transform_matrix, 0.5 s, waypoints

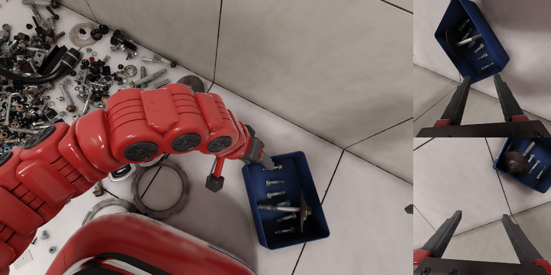R 448 -396 261, 8 -5 -100, 59 81 1, 80. L 473 -82 166, 12 -49 -86, -1 87 -49, 45. Camera 319 -5 728, 28 9 -96, 38 -92 2
right matrix: -0.804 0.589 0.083 0.448 0.586 0.808 -0.054 -0.396 -0.098 0.005 -0.995 0.261; gripper: 0.080
left matrix: -0.993 -0.014 0.115 0.473 -0.069 0.870 -0.488 -0.082 -0.093 -0.493 -0.865 0.166; gripper: 0.045

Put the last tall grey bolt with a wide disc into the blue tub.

right matrix: -0.804 0.589 0.083 0.448 0.586 0.808 -0.054 -0.396 -0.099 0.005 -0.995 0.261
left matrix: -0.924 0.220 0.312 0.536 0.014 0.837 -0.548 0.117 -0.382 -0.502 -0.776 0.141
